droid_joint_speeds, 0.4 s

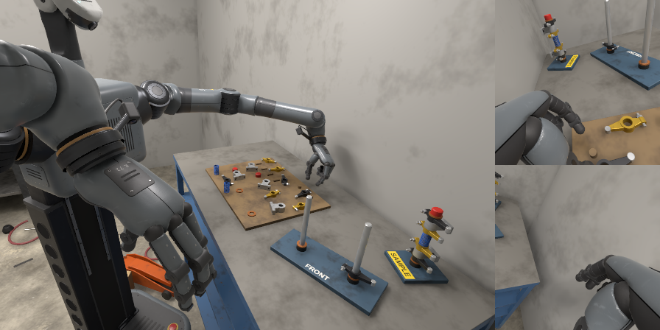R joints 58 88 -32 105 -98 79 -146, 548 -257 331, 0 0 -100, 100 0 0, 96, tips 17 -13 122, 29 106 123, 6 107 125, -18 107 121. L joints 45 74 -46 57 121 -68 -36, 591 497 85, -20 -28 -94, -91 42 7, 22, tips 17 -20 123, 26 -72 124, 6 -44 75, -13 -40 66. Torso joints 688. Base. Camera 743 -440 586, -38 81 -44, 90 44 3

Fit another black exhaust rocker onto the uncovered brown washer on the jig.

[0.01, -0.01, 0.00, 0.00, -0.01, 0.01, 0.01, 0.00, 0.000, 0.000, 0.000, 0.000, 0.000, 0.000, 0.000, 0.000, 0.000, 0.000, 0.000, 0.000, 0.07, -0.14, 0.04, -0.34, -0.02, -0.24, -0.37, 0.77, 0.000, 0.000, 0.000, 0.000, 0.000, 0.000, 0.000, 0.000, 0.000, 0.000, 0.000, 0.000, 0.000, 0.000, 0.000, 0.000]
